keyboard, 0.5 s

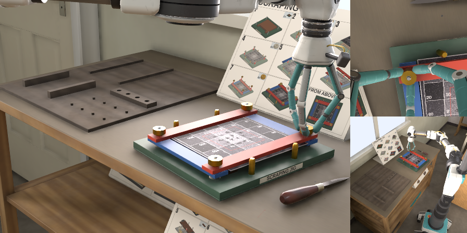R 280 448 1099, 0 100 0, -100 0 2, 22, tips 0 -17 198, 17 5 198, -13 12 198. Base. Camera 508, 0 36 93, 100 0 0

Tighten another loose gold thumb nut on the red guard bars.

> d1 e39 x16 thumb 0 9 -2 index -12 -2 -5 middle 9 -9 -4
